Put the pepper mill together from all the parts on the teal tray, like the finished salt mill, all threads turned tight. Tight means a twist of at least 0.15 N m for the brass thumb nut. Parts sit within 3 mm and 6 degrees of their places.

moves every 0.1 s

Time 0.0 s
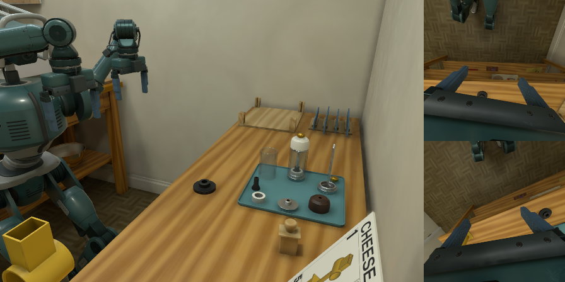C523 R417568434500600500556500583110e345527418 L433570514499600500555500583110e412524586

hold
L501500501500499500500
L503499503499497500500
L508496506497493499500
L513494511494488499500
L518492516492483499500e493508520
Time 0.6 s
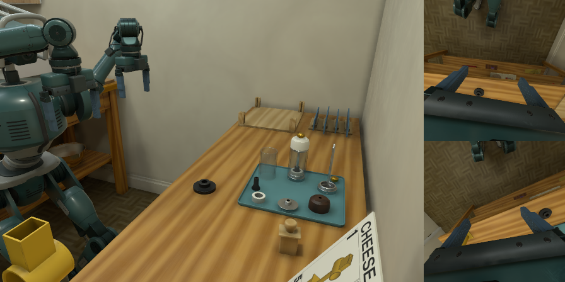C523 R417568434500600500556500583110e345527418 L436569517501600496547503588110e412526590

L523492521490479500500e491510523
L527492525489475501500e491514527
L530493530487471502500e492520530
L531495533485469503500e492525533
L532499535483468505500e493530532
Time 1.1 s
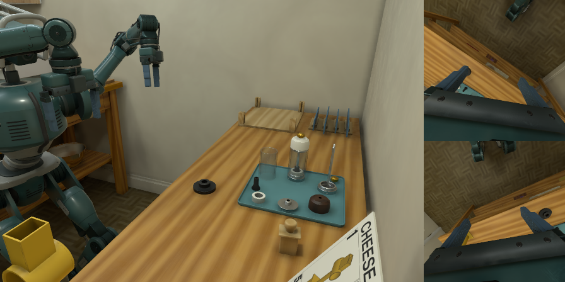C523 R417568434500600500556500583110e345527418 L450565531505597475501525597110e407535604

L533504536482467508500e495535531
L533511534482467510500e498539528
L532517530481468513500e501543524
L531523524481470515500
L530527516482472517500e509545512
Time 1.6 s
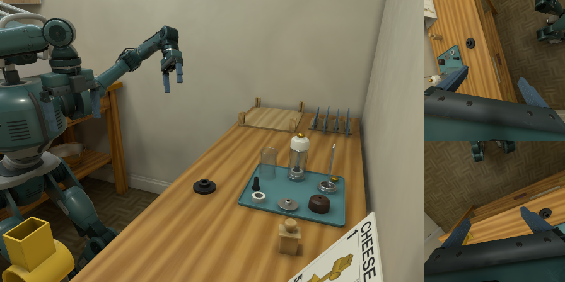C523 R417568434500600500556500583110e345527418 L467571548510585448443548567110e407556618

L528530506484475519500e513545506
L525532495485478520500e518542499
L523532485487481520500e520538494
L521530477489484519500e522533488
L518528471492487518500e524531485
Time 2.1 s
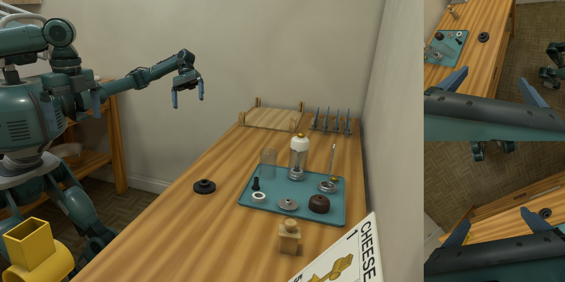C523 R417568434500600500556500583110e345527418 L480588544506571430409534526110e416577617

Re500499499 L514524467494490517500e524524481
L511519463496492516500e523518480
L509514463497493513500e522511479
L506512465499494511500e519508480
L504509470500496509500e516504482
